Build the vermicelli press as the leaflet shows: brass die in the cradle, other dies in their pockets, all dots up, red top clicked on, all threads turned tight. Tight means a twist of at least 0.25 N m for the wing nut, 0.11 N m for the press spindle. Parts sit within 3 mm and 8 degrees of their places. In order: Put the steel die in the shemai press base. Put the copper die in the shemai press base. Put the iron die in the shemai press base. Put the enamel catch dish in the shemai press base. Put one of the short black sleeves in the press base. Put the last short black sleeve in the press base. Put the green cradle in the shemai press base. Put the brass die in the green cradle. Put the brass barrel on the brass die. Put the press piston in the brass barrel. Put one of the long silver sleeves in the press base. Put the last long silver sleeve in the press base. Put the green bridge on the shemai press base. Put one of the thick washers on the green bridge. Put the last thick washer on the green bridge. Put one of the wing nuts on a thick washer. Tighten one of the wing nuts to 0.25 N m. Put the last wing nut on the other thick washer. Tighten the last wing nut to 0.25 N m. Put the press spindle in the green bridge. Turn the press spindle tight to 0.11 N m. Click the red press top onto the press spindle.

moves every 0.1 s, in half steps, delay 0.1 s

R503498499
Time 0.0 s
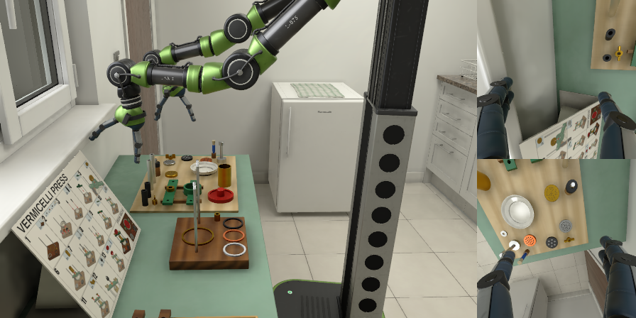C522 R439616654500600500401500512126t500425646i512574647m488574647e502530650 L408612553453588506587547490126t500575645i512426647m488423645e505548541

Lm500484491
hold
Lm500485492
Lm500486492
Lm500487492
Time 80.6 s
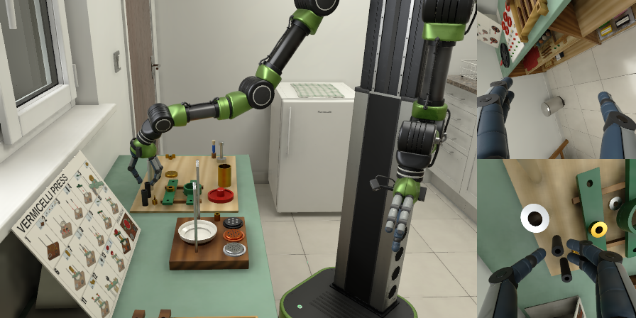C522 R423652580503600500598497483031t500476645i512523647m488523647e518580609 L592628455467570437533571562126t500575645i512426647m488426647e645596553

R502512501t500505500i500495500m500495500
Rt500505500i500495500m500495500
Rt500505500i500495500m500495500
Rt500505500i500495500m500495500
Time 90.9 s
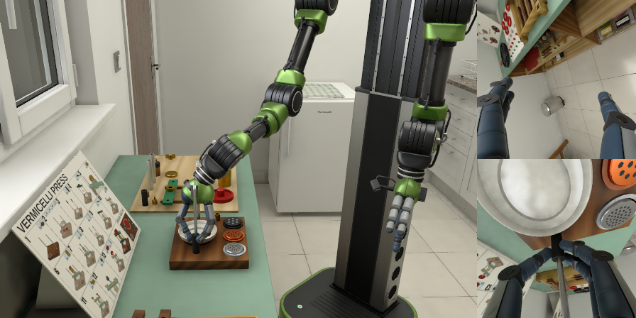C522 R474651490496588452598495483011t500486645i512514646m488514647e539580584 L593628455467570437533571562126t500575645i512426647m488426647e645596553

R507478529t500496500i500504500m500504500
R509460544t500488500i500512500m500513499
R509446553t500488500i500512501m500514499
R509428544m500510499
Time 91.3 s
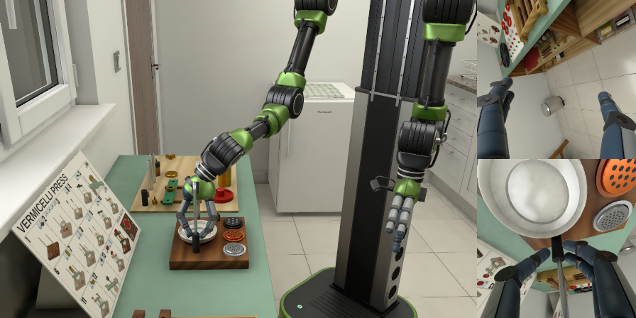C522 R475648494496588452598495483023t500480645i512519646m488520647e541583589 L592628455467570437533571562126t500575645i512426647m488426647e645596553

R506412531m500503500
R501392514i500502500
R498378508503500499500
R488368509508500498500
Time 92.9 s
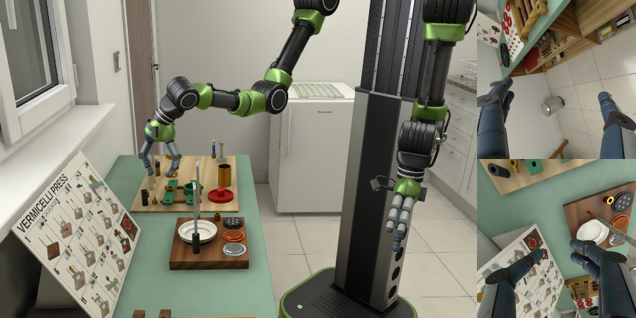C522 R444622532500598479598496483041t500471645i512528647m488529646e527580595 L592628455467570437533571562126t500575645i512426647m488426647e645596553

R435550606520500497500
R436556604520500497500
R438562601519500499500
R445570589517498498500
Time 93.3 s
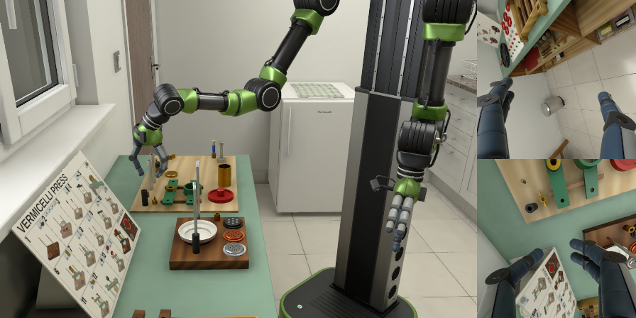C522 R432631550502599490598496482041t500471645i512528647m488529646e521579600 L592628455467570437533571562126t500575645i512426647m488426647e645596553

R456576574514498499500
R471568550
R486554529506500501500
R496532511
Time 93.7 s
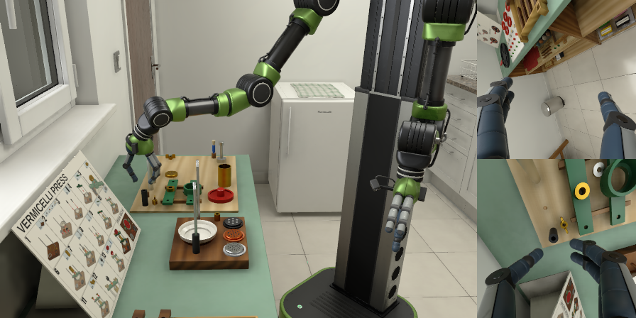C522 R424643564504600499598496483041t500471645i512528647m488529646e516576602 L592628455467570437533571562126t500575645i512426647m488426647e645596553

hold
R502502501499500502500
hold
R503498502
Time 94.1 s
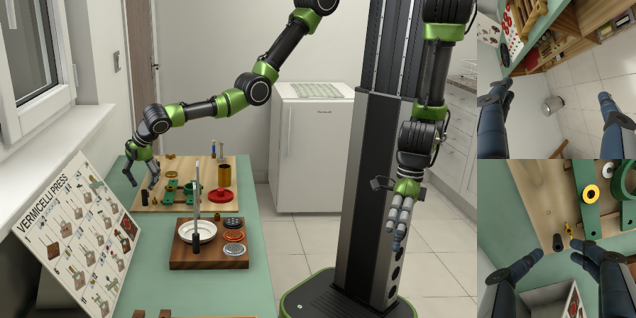C522 R423647565503600500598497483041t500471645i512528647m488529646e514575601 L592628455467570437533571562126t500575645i512426647m488426647e645596553

hold
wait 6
R503498499
hold
hold
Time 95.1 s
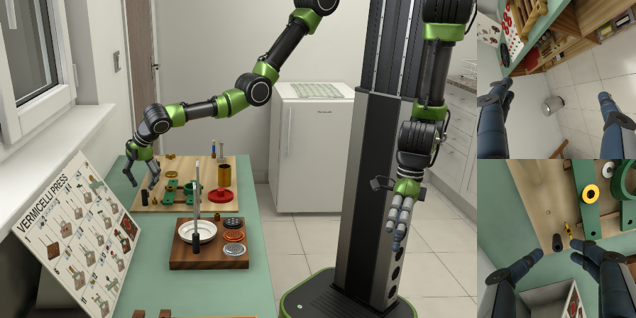C522 R423648565503600500598497483041t500471645i512528647m488529646e515575602 L592628455467570437533571562126t500575645i512426647m488426647e645596553

hold
R503512499t500504500i500495500m500496500
R503524499t500505500
R503534499t500505500i500495500m500496500
R503534499t500505500i500495500m500496500
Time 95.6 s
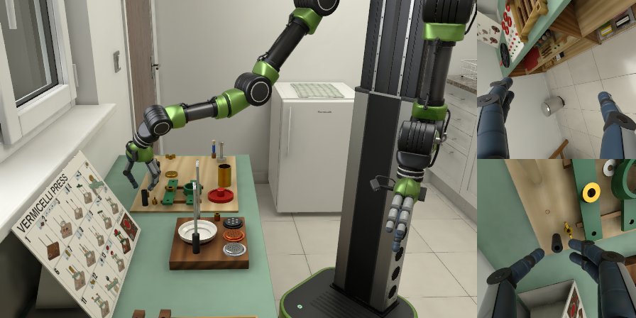C522 R424649565503600500598497483035t500474645i512525647m488526646e514575601 L592628455467570437533571562126t500575645i512426647m488426647e645596553

R503526502t500505500i500495500m500496500
R503512502t500505500i500495500m500496500
R502502501t500505500i500495500m500496500
Rt500505500i500495500m500496500
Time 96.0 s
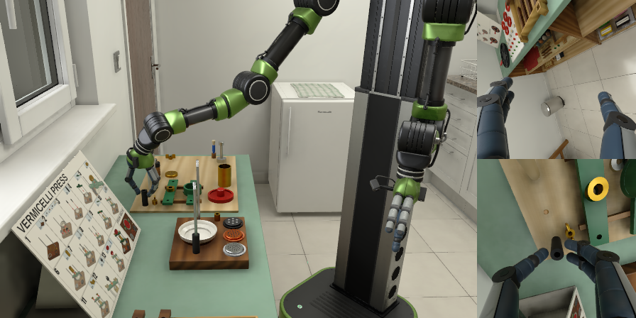C522 R424654565503600500598497483024t500480645i512520647m488522646e513574601 L592628455467570437533571562126t500575645i512426647m488426647e645596553

Rt500505500i500494500m500496500
Rt500505500i500494500m500496500
Rt500505500i500495500m500496500
Rt500499500i500500499m500496500
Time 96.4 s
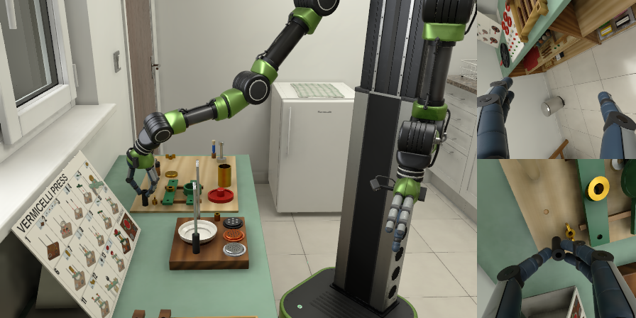C522 R424654564503600500598497483013t500485646i512514647m488517646e513574600 L592628455467570437533571562126t500575645i512426647m488426647e645596553

Ri500500499m500496500
Rm500495500
Rt500506498i500496499m500500499
Rt500510497i500494498m500499499
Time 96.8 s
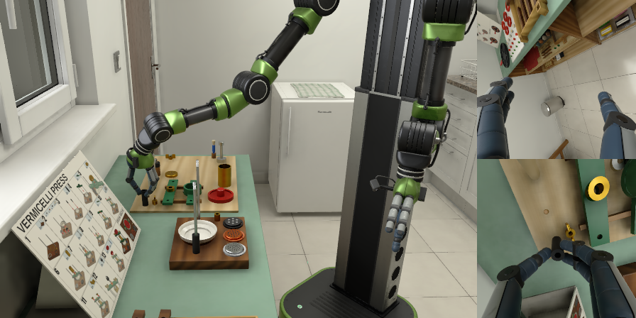C522 R424654564503600500598497483013t500484646i512514647m488513647e513574600 L592628455467570437533571562126t500575645i512426647m488426647e645596553

Rt500507498i500496499m500501499
Ri500495499m500498499
Rt500505498i500493498m500495498
hold
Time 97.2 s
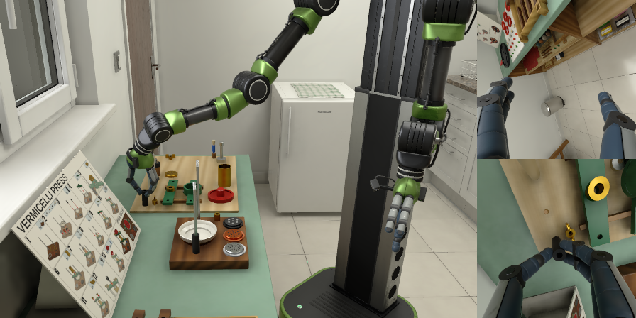C522 R424654564503600500598497483010t500487645i512514647m488515646e513574600 L592628455467570437533571562126t500575645i512426647m488426647e645596553

hold
Rt500506498m500496499
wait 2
R502482501i500493497
R503466499
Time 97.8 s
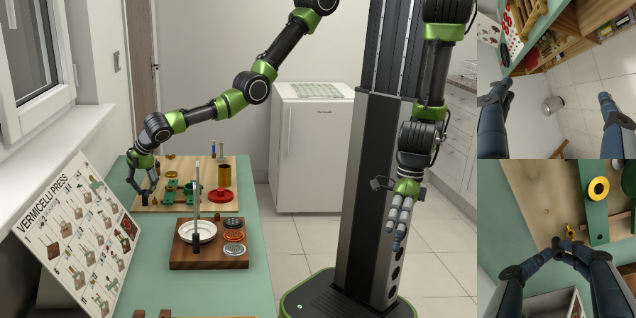C522 R424654564503600500598497483010t500487645i512513647m488514646e513574600 L592628455467570437533571562126t500575645i512426647m488426647e645596553

R506446497
R513436489500498500500t500507498
R527422469501492498500t500507497i500493497
R540412449501486498500
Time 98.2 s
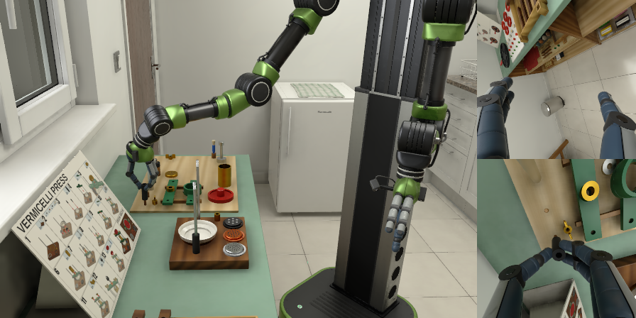C522 R424647564503600499599497483009t500487645i512513646m488514646e515576601 L592628455467570437533571562126t500575645i512426647m488426647e645596553

R555408432499482497500t500508497i500492497m500495498
R563408425499480497500
R568410421500480496500
R569410422500480496500
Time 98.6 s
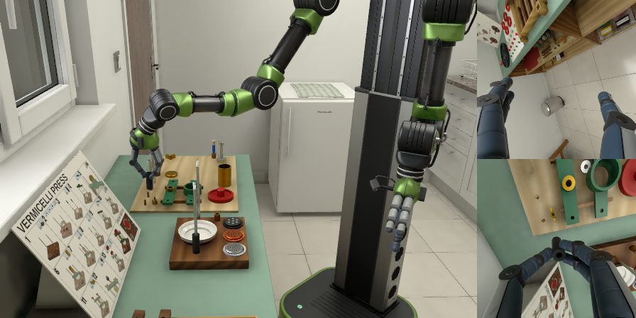C522 R432632553503600500600497492009t500487645i512513646m488514646e520578599 L592628455467570437533571562126t500575645i512426647m488426647e645596553

R575412425500480496500
R576412430500480496500
R582412436500480496500
R586410441500480496500
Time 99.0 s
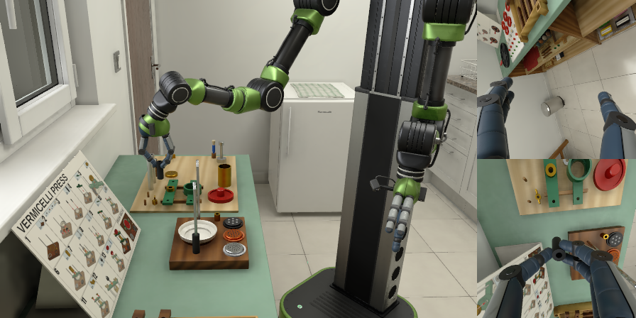C522 R444617540505600501600495504009t500487645i512513646m488514646e524578594 L592628455467570437533571562126t500575645i512426647m488426647e645596553

R592412447500480496500
R593414449500480496500
R593422454500482496500
R588432458500484496500
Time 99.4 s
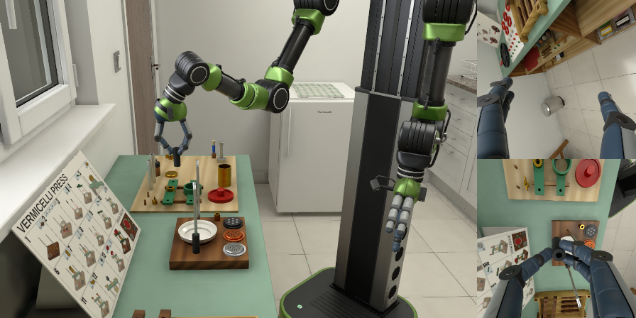C522 R459603530507600501599493516009t500487645i512513646m488514646e528578589 L592628455467570437533571562126t500575645i512426647m488426647e645596553

R572458467499488497500
R550482477499492497500
R527498488
hold
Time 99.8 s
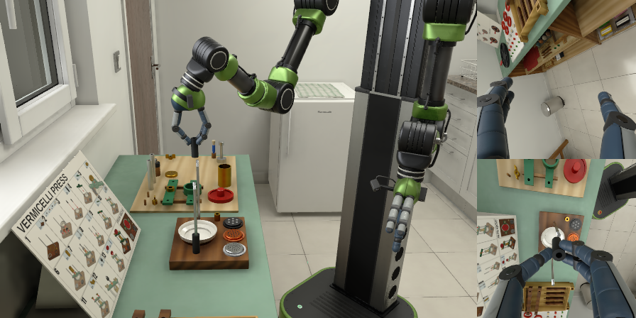C522 R471594524508600502597492524009t500487645i512513646m488514646e532578586 L593628455467570437533571562126t500575645i512426647m488426647e645596553

hold
hold
hold
hold
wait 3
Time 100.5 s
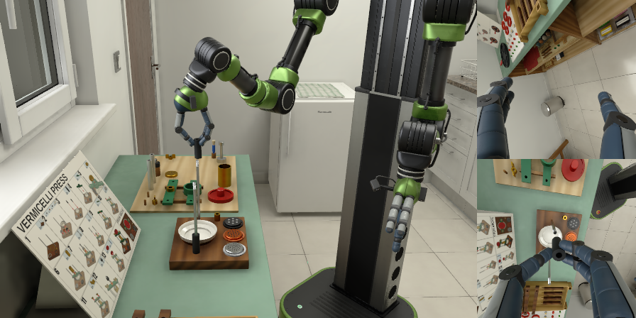C522 R473594523509600502597491524009t500487645i512513646m488514646e533578586 L592628455467570437533571562126t500575645i512426647m488426647e645596553

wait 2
R501502510501500503500
R499504518t500507498i500491497
R497508521501500503500
R495508520501500503500
R498510515
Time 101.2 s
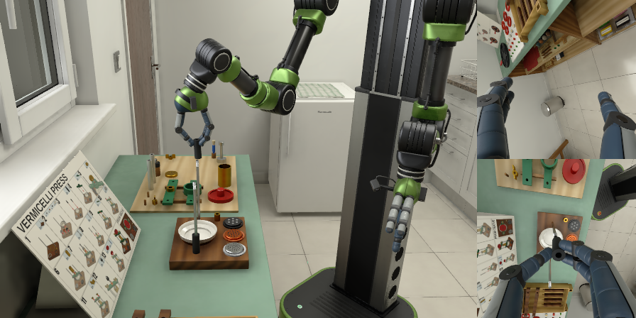C522 R472596525507600502597492524009t500487646i512512646m488513646e533579587 L592628455467570437533571562126t500575645i512426647m488426647e645596553

R501512507
R502512504
R502512501
R501508503499500502500
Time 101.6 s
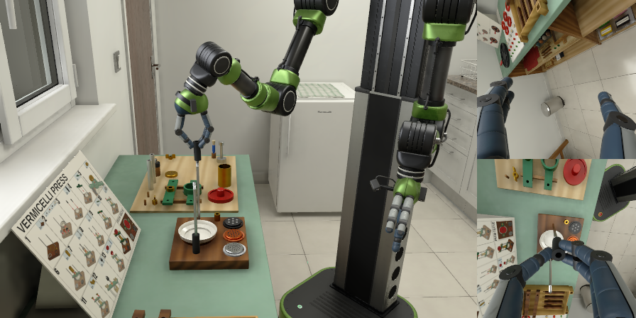C522 R472598526507600503597493524009t500487646i512512646m488513646e534580588 L592628455467570437533571562126t500575645i512426647m488426647e645596553

hold
hold
hold
R502498501
hold
